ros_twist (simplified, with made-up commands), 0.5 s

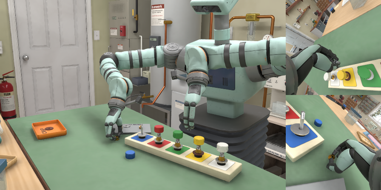R 538 -148 862, -4 17 -98, 98 20 0, 5, tips 14 26 90, 15 49 91, 6 37 62. L 527 155 991, 0 0 -100, -88 -47 0, 6, tips 13 -30 104, 20 -49 105, 5 -47 105. Base. Camera 1191 576 1263, -72 -65 -23, -67 74 0

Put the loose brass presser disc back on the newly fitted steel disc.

right_twist: {linear: {x: 0.000, y: 0.003, z: 0.113}, angular: {x: 0.00, y: 0.00, z: 0.00}}
right_gripper: {position: 0.000}
right_thumb: {thumb_x: -0.001, thumb_y: 0.009, thumb_z: -0.002}
right_index: {index_x: 0.001, index_y: -0.008, index_z: -0.002}
right_middle: {middle_x: 0.000, middle_y: 0.000, middle_z: -0.009}
left_twist: {linear: {x: 0.000, y: 0.000, z: 0.000}, angular: {x: 0.00, y: 0.00, z: 0.00}}
left_gripper: {position: 0.000}
left_thumb: {thumb_x: 0.000, thumb_y: 0.000, thumb_z: 0.000}
left_index: {index_x: 0.000, index_y: 0.000, index_z: 0.000}
left_middle: {middle_x: 0.000, middle_y: 0.000, middle_z: 0.000}
cmd_vel: {linear: {x: 0.000, y: 0.000}, angular: {z: 0.000}}
